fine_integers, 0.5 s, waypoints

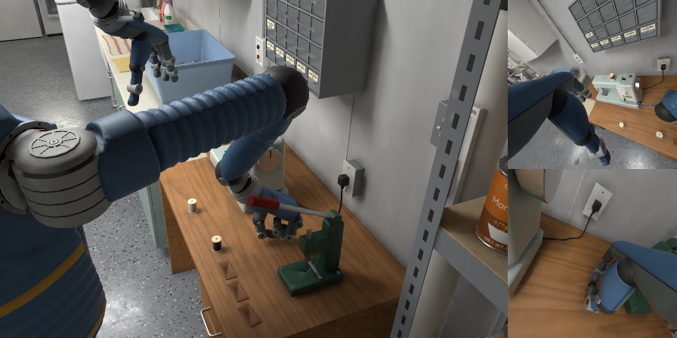R 671 -406 21, 1 -2 -100, 43 -90 2, 2, tips 29 54 176, 33 93 178, 11 71 105, -18 68 93. L 599 -50 511, 0 0 -100, -100 0 0, 154, tips 26 17 196, 37 -167 198, 7 -168 200, -22 -169 194. Camera -378 -771 991, 77 33 -54, 39 -92 0
67125,-40598,2064,30475,6812,128,246,2949,5365,17573,3257,9313,17802,1126,7090,10454,-1837,6754,9260,59938,-5014,51115,-22220,22208,40,15360,2648,1730,19639,3708,-16705,19850,706,-16766,19956,-2203,-16855,19366

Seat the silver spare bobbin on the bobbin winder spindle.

73381,-35471,19742,29897,8727,135,0,3020,5614,17481,3260,9093,17697,1126,7089,10468,-1839,6751,9270,59933,-5025,51113,-22215,22213,40,15360,2645,1729,19639,3709,-16705,19850,706,-16766,19956,-2206,-16854,19367
